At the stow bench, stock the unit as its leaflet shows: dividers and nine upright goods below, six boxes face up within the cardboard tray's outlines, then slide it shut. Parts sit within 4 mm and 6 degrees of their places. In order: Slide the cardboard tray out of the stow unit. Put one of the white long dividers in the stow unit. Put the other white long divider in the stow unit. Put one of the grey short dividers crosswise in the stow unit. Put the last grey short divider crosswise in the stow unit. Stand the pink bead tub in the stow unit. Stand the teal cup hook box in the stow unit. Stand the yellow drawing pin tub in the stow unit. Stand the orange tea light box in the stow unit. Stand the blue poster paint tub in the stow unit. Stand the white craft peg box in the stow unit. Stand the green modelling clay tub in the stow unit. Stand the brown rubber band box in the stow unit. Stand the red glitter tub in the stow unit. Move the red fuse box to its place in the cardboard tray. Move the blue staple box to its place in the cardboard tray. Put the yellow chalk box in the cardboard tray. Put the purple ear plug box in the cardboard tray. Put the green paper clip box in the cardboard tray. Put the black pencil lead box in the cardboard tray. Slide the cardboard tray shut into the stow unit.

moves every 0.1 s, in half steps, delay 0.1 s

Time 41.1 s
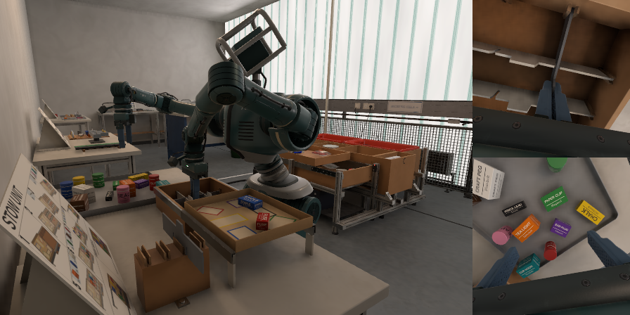C512 R386548542500600500488500599110e412510610 L462587489500600499446500584003e492492432

hold
L500484500
L500456500
L500422493500504500500
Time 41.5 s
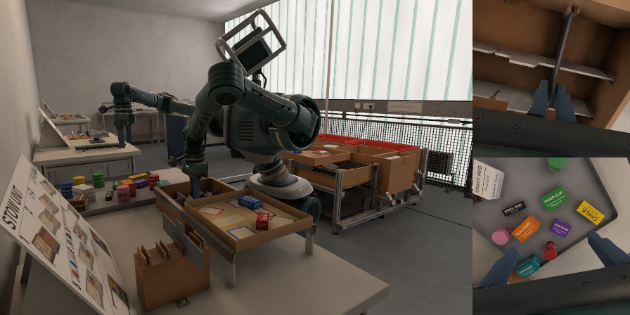C512 R386548542500600500488500599110e412510610 L462586489500600499446500584012e492492432

L502394482500510500500
L505400451500524500500
L509434410500546500500
L509464378501562497503e594516424
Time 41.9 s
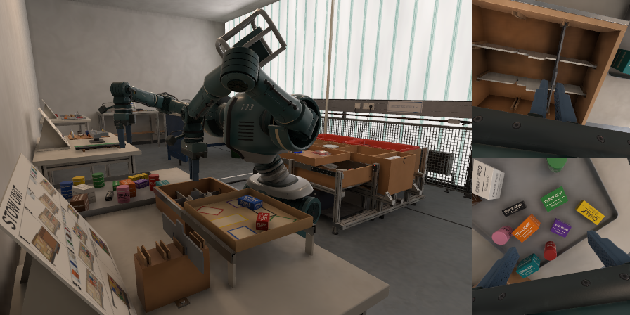C512 R386548542500600500488500599110e412510610 L463568484499600499453500588012e502484427

L510476365501566497500e597526429
L509478363499568498504e594532439
L512480364498568501500e589536449
L511482362498568501500e582532461
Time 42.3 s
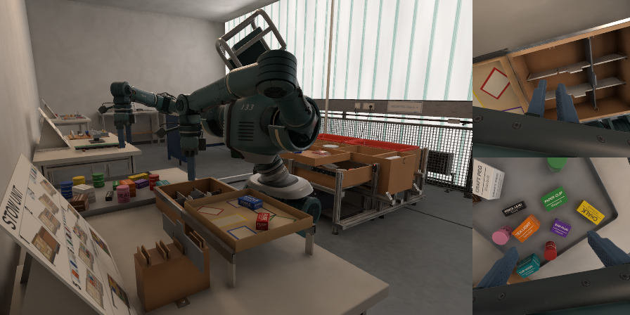C512 R386548542500600500488500599110e412510610 L465561458500600500497500600017e522489412

L512482364500568500500
L509480363499570498503
L509480363497570499500
L509482363498568501500
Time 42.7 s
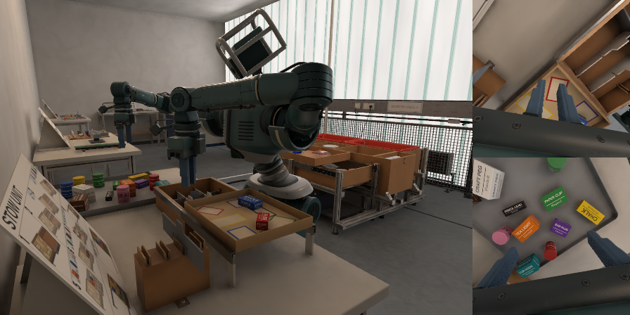C512 R386548542500600500488500599110e412510610 L467557430500600501544499590020e538496405

L512484364498564501500e530514494
L510488365497552499500
L508496366497536499500
L508506383500522500500
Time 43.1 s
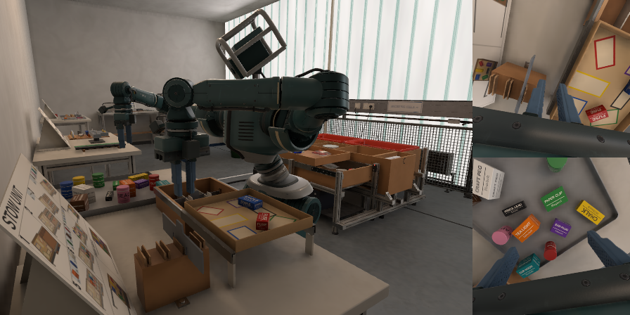C512 R386548542500600500488500599110e412510610 L470553401500600501578500562020e545500404

L506510409
L503508445497502499500
L499504477
hold
